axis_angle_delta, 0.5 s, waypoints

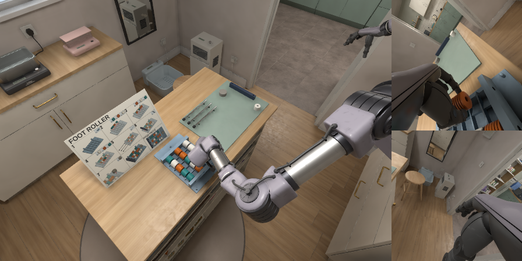R 487 -386 1201, 0 0 -100, 100 0 0, 96, tips 15 -12 123, 26 105 124, 5 106 125, -16 106 122, -40 102 103. L 364 512 919, 30 15 -94, -57 82 -4, 18, tips 15 -23 124, 22 -67 125, 5 -45 63, -12 -43 56, -28 -40 51. Base. Camera -110 738 1837, 54 -22 -81, -37 -93 0

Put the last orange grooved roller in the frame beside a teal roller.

right thumb: 0.0 0.0 0.0
left position: -0.5 -0.2 -2.3; rotation: 0.46 -0.86 -0.22 5.3; gripper: 0.3; thumb: 0.2 -1.2 -0.3; index: -0.1 1.1 -0.3; middle: 0.0 0.0 0.0; ring: 0.0 0.0 0.0; little: 0.0 0.0 0.0
base: 0.0 0.0 0.0
